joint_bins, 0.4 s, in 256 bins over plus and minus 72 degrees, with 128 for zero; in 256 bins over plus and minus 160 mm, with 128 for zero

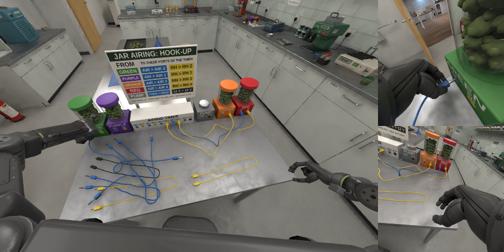R joints 63 110 -102 123 93 -12 14, 329 -402 141, 4 38 -93, 100 -9 0, 21, tips 12 22 104, 20 56 105, 5 56 105, -8 34 55, -18 33 50. L joints 72 62 -113 64 48 -55 143, 508 609 45, 35 8 -93, 22 -97 0, 8, tips 11 -29 104, 19 -50 105, 4 -50 105, -8 -36 47, -18 -35 42. Torso joints 836. Base. Head 4 50. Camera 127 5 652, 64 4 -77, 7 -100 0

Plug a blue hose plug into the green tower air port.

128 128 128 128 128 128 128 66 128 128 128 128 128 128 128 128 128 128 128 128 128 128 128 128 125 129 125 130 125 129 0 131 117 116 127 135 123 128 135 122 128 128 128 128 128 128 128 128 128 128 128 128
